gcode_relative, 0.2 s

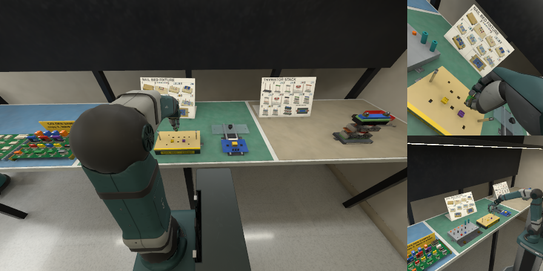R 76 -497 164, 0 0 -100, 1 -100 0, 9, tips 15 35 124, 21 58 125, 4 59 125. Base. Head -92 43. Camera -63 90 648, -2 -73 -68, -100 3 0

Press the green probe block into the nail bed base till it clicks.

G91 G1 X0.7 Y0.0 Z-9.1 A0.0 B0.0 C0.0 S0.0
M100 (base) 0.3 0.0 0.0
